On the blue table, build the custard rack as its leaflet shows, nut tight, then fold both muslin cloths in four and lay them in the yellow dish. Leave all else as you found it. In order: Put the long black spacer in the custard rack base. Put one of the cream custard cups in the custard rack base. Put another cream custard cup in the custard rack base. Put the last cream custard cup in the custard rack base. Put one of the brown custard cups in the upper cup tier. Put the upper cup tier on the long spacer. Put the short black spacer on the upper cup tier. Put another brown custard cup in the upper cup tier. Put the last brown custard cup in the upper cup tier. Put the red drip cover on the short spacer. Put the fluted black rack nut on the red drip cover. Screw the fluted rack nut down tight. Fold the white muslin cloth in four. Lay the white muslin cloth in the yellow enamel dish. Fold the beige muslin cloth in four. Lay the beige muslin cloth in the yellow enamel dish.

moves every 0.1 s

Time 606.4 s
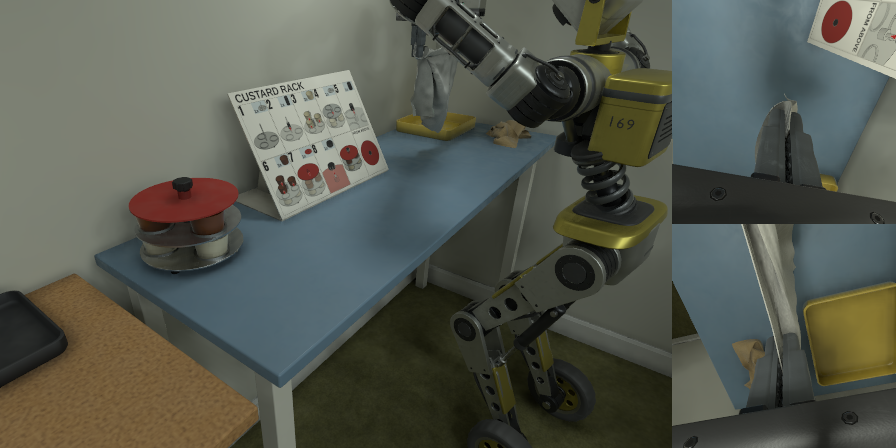C528 R593542603500600499423500563002e663496586 L553542553500600499422500562002e538505485

hold
hold
hold
hold
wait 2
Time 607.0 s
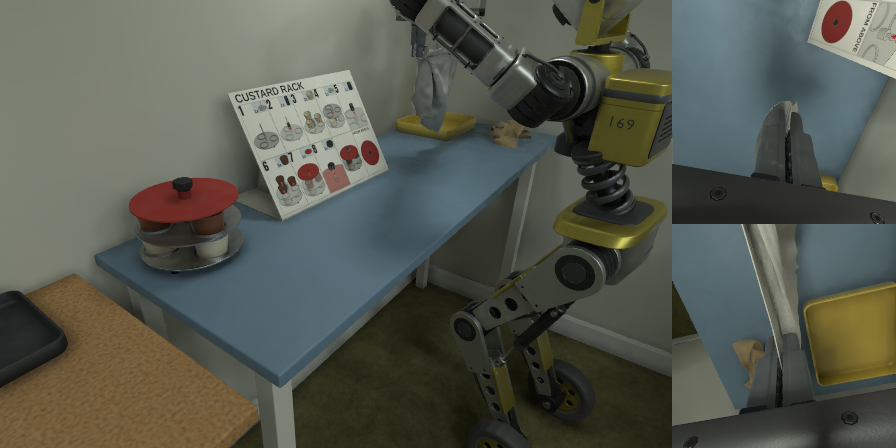C528 R593542603500600499423500563002e663496586 L553542553500600499422500563002e538505485

hold
hold
hold
hold
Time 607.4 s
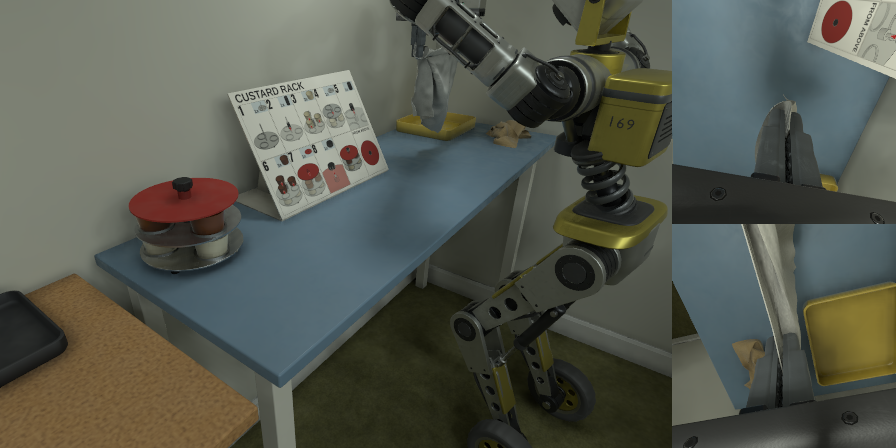C528 R593542603500600499423500563002e663496586 L553542553500600499422500563002e538505485

L500500500501504500500
L500500500501509500500
L500500501501512500500
L500500501502514500500
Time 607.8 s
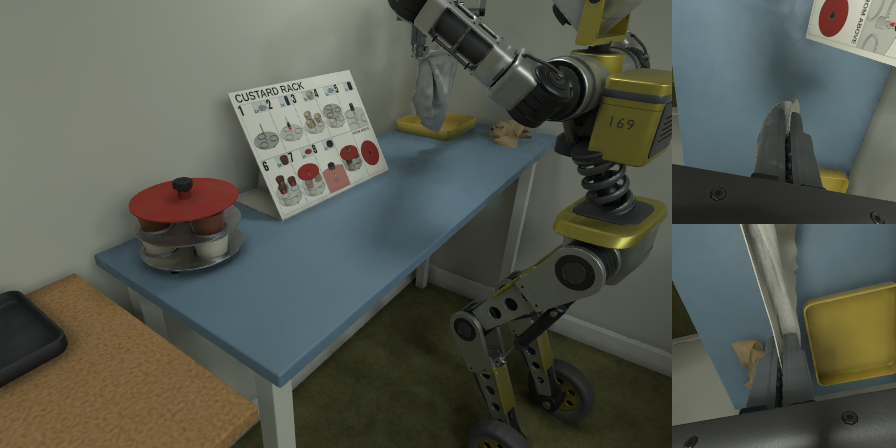C528 R593541603500600500423500563002e663496586 L553542553500600501428500569002e537506485

L500500500502515500500
L500500500502515500500
L500500501501515500500
L500500501501515500500e499501498
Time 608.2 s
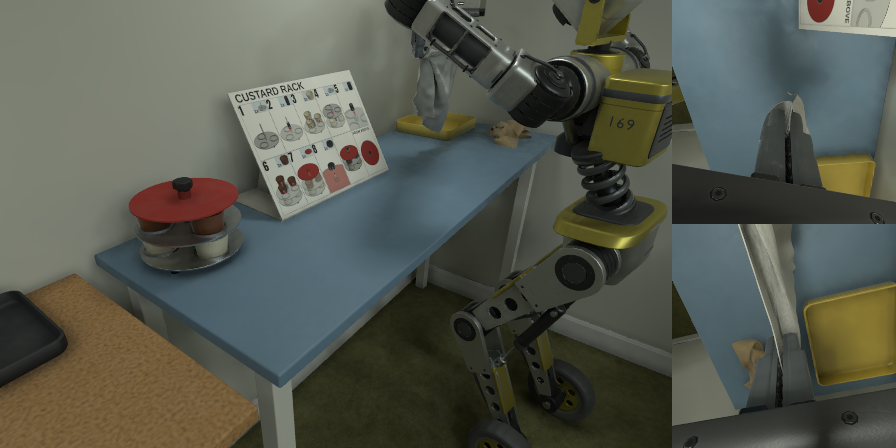C528 R593542603500600500423500563002e663496586 L553542553501600504448497585002e536508485

L500500501502516500500
L500500500502516500500
L501500501502515500500
L501500501502515500500
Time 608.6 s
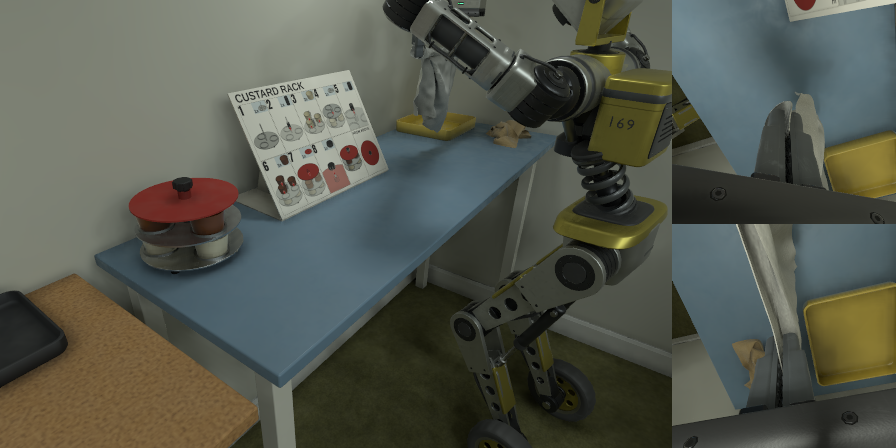C528 R593542603500600499422500563002e663496586 L553542554502600506469495595002e535509484

L500500500502515500500
L500500500501515500500
L500500501501515500500
L501500501502515500500
